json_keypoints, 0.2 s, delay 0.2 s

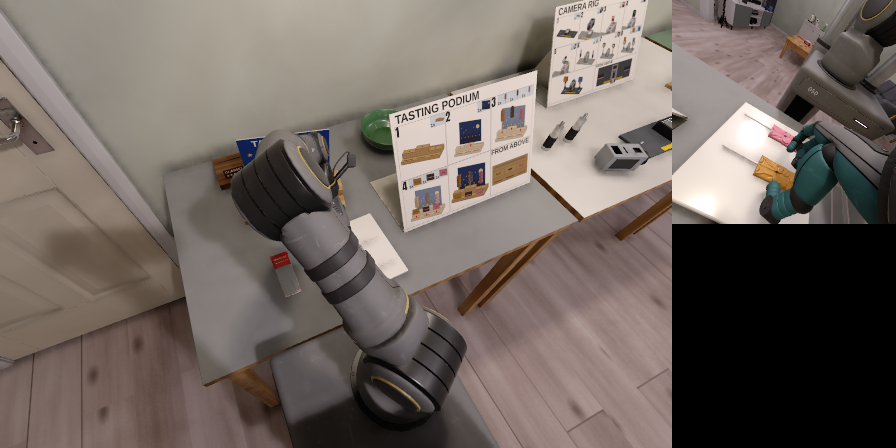R 390 -54 73, 10 -23 -97, -99 11 -13, 28, tips 13 11 90, 13 67 91, 5 36 62. Base. Head -23 55. Camera 6 131 722, 52 -22 -82, -39 -92 0
{"arm": {"points": [377.7, -26.3, 189.6, 413.6, -56.6, 76.6, 366.0, -51.3, 70.4], "thumb": [13.2, 11.1, 90.5], "index": [13.0, 67.4, 91.1], "middle": [5.0, 36.5, 62.1]}, "base": [0.0, 0.0, 0.000], "head": [-0.398, 0.968]}

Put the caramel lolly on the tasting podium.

{"arm": {"points": [372.5, 3.7, 147.8, 399.1, -36.4, 35.2, 350.5, -38.6, 35.1], "thumb": [13.2, 11.1, 90.4], "index": [13.7, 66.8, 91.7], "middle": [5.0, 36.5, 62.2]}, "base": [0.1, -0.1, 0.000], "head": [-0.395, 0.965]}
